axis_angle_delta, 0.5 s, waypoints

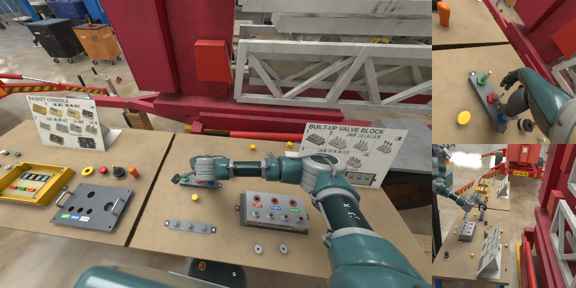R 442 163 99, 0 1 -100, 82 57 1, 39, tips 15 20 124, 24 74 125, 6 73 125, -10 40 66, -21 39 60. Base. Camera 130 13 698, 64 13 -76, 19 -98 0

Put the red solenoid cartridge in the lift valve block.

position: 0.1 0.0 -5.2; rotation: 0.61 -0.77 0.17 0.1; gripper: 3.3; thumb: 0.0 0.3 0.0; index: 0.0 -0.4 0.0; middle: 0.1 -0.4 0.0; ring: 0.0 -0.1 0.0; little: 0.0 0.0 -0.1
base: 0.0 0.0 0.0
